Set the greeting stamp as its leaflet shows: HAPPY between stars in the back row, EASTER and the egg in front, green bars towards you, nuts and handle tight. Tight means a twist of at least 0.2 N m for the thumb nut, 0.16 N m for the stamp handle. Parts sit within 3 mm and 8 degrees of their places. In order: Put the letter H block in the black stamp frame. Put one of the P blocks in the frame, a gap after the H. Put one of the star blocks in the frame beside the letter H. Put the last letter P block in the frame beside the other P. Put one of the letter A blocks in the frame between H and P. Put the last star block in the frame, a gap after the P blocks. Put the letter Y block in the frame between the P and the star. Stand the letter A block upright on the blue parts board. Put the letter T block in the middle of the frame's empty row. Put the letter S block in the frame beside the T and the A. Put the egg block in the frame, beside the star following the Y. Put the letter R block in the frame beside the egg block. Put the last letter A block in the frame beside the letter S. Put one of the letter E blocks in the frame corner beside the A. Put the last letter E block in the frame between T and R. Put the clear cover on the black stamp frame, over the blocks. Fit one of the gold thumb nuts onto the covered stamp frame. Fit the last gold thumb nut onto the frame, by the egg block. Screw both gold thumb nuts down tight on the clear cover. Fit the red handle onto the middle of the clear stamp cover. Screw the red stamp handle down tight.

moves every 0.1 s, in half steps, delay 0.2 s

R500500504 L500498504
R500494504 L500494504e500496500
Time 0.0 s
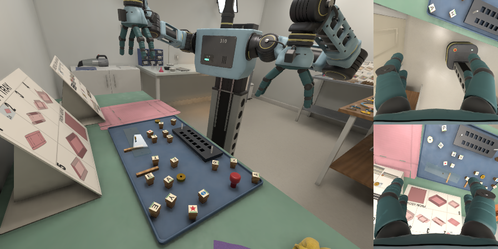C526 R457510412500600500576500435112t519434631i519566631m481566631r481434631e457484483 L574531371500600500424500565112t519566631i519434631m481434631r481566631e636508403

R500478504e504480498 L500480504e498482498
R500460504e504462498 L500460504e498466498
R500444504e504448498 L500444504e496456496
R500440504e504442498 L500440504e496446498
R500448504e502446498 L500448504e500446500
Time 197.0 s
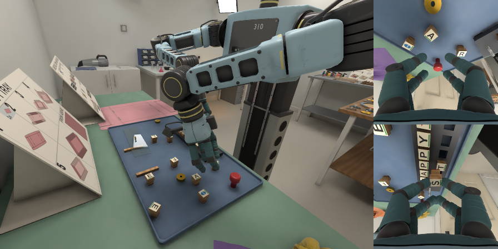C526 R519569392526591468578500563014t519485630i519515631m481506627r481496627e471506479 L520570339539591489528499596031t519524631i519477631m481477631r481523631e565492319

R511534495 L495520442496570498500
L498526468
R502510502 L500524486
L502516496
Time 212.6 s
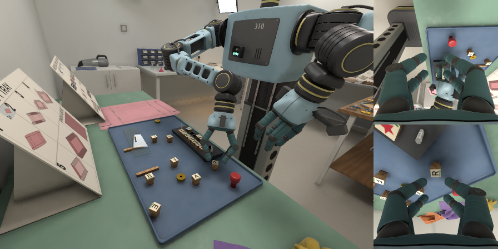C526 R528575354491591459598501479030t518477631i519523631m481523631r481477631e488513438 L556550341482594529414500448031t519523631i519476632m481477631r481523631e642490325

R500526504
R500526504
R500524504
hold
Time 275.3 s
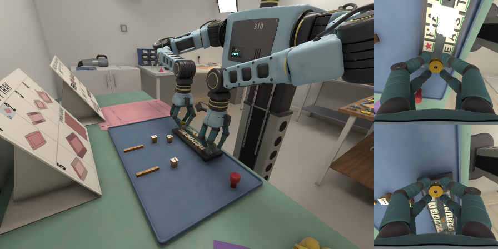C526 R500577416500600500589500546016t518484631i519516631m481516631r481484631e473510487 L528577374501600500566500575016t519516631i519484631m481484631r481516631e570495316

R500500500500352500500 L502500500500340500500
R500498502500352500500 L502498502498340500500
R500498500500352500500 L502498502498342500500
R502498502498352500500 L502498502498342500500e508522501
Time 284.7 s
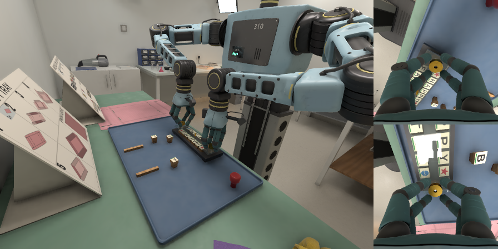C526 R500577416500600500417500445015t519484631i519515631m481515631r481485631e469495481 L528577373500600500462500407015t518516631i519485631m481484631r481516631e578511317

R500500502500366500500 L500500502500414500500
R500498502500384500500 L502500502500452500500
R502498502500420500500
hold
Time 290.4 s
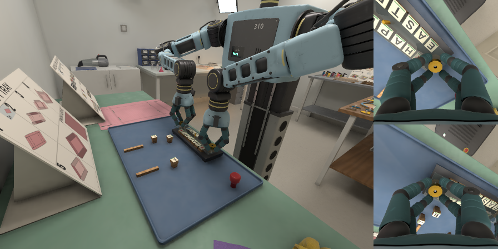C526 R500577416500600500591500460014t519485631i519515631m481514631r481486631e474514488 L528577373500600500599500489014t519516631i519485631m481485631r481514631e568491317

R502498500500352500500r500501500 L502500500500342500500
R502500500500352500500 L502500502500342500500
R502500502500352500500 L502500502498340500500
R502498502500352500500 L500500502498340500500
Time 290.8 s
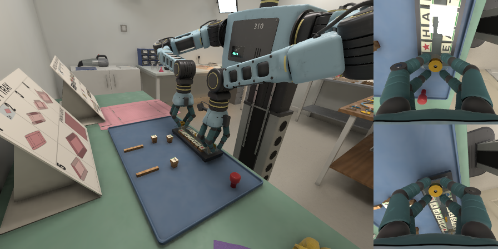C526 R500577416500600500593500538015t519484631i519516631m481515631r481484631e473510487 L528577373500600500573499568016t519516631i519484631m481484631r481515631e570495316

R502498502500352500500e491472489 L502500500498340500500e510522499
R500498502500352500500 L502500500500342502500
R500500500500352500500 L502498500500342502500
R500500500500352500500 L502498502500342500500
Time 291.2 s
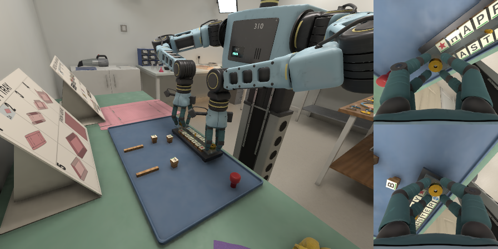C526 R500577416500600500537500593015t519484631i519516631m481515631r481485631e471506485 L528577373501600500495500600015t519516631i519484631m481484631r481515631e572499316

R502500502500352500500 L502500502500340500500
R502498502500352500500e495472489 L500500502500340500500e506522503
R502498502500352500500 L502500502500340500500
R502498500500352500500 L502500502500342500500
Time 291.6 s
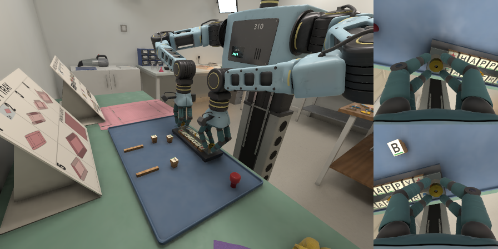C526 R500577416500600500458500591015t519484631i519516631m481515631r481485631e470502484 L528577373500600500421500561015t519516631i519484631m481484631r481515631e574503316

R500498500500352500500 L502500502500342500500
R502500502500352500500 L502500500500342500500
R500500502500352500500 L500498500500342500500e509524505
R500500502500352500500 L502500502500342500500
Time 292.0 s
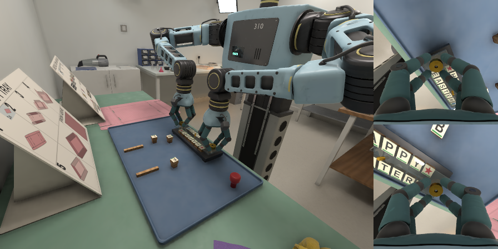C526 R500577416500600500405500532015t519484631i519516631m481515631r481485631e470498482 L528577373500600500402500479015t519516631i519484631m481484631r481515631e576507316

R500498500500352500500e497472488 L502500502500342500500
R502498502500352500500 L502500502500344500500
R502498502500352500500 L500498500500354500500
R502498502500354500500 L502500500500374500500
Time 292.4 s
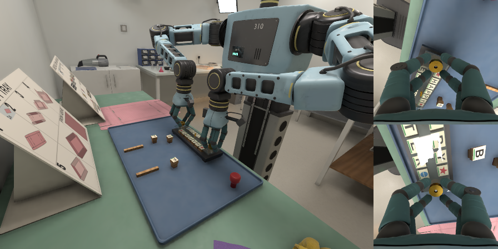C526 R500577416500600500412500453015t519484631i519516631m481515631r481485631e469495480 L528577373500600500453500412015t519516631i519484631m481484631r481515631e578511317

R502500500500366500500 L502500502500414500500
R500500500500384500500 L502500502
R500500500502420500500
L500498502500494500500
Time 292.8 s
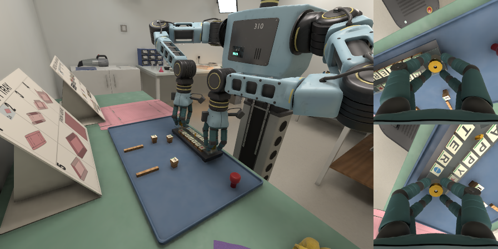C526 R500577416500600499471499404015t519484631i519516631m481515631r481485631e469491479 L528577373500600500522500402015t519516631i519484631m481484631r481515631e580515318

hold
hold
L502500500
hold
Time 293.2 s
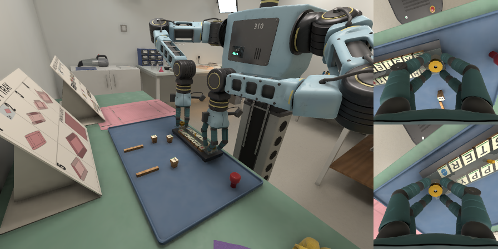C526 R500577416500600500505500400015t519484631i519516631m481515631r481485631e469490478 L528577373500600500530500405015t519516631i519484631m481484631r481515631e580515318

Rt500504500i500496500m500495500r500505500 Lt500495500i500505500m500505500r500495500
R502500502500502500500 L502500502500502500500
R502500502500504500500t500504500i500496500r500505500 L502500502500504500500t500495500m500505500r500495500
R502498502498510500500t500504500i500496500m500495500r500505500 L502498502500510500500t500495500i500505500m500505500r500495500
R502498502498516500500t500504500i500496500m500495500r500505500 L502498502500516500500t500495500i500505500m500505500r500495500
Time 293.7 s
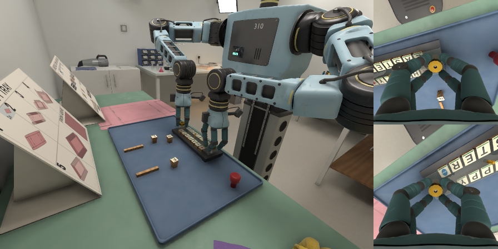C526 R500577416500600500506500400011t519487631i519513631m481512631r481487631e469490478 L528577373500600500530500405009t519513631i519487631m481487631r481513631e580515318

R502498502500526500500t500504500i500496500m500495500r500505500 L502498502500526500500t500495500i500505500m500505500r500495500
R502500502500542500500t500504500i500496500m500495500r500503500 L502500502500542500500t500496500i500505500m500500499r500499500e492486497
R502500502500578500500t500504500i500495500r500500499e500506502 L502500502500578500500t500495498i500508497m500509496r500491496
R502500500500614500500t500504498i500493497m500491496r500509496 L502500502500612500500t500486492i500522487m500523487r500476486
